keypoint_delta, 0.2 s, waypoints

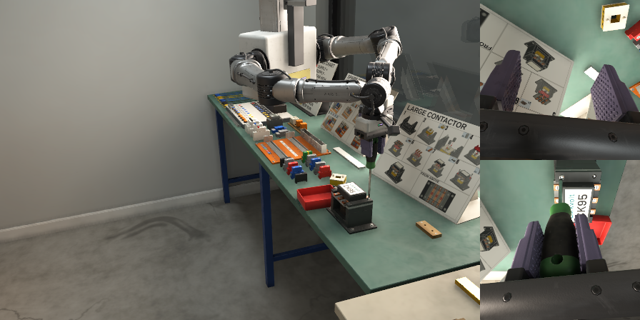R 355 504 1159, 1 100 0, -90 1 -43, 31. L 422 504 1368, -4 100 -4, -72 0 69, 75. Base. Camera 763, -3 40 92, 100 7 0

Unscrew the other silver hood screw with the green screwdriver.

R500501500470500486527500513 L500500501499501500499501500 B500500500
